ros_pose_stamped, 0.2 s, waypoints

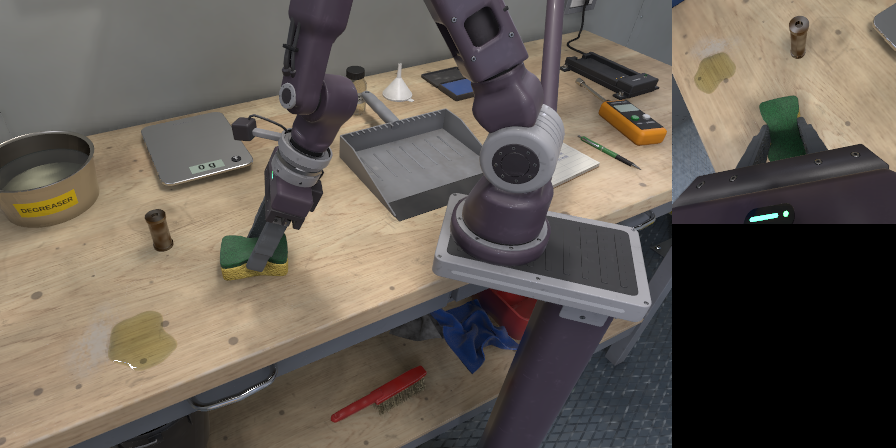R 434 84 30, 38 18 -91, 43 -90 0, 45. Camera 161 556 538, 23 -72 -65, -95 -31 1
pose: {position: {x: 0.4340, y: 0.0842, z: 0.0300}, orientation: {x: -0.953, y: -0.214, z: -0.208, w: 0.048}}
gripper: {position: 0.0455}

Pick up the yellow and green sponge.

pose: {position: {x: 0.4342, y: 0.0841, z: 0.0292}, orientation: {x: -0.953, y: -0.214, z: -0.208, w: 0.048}}
gripper: {position: 0.0440}
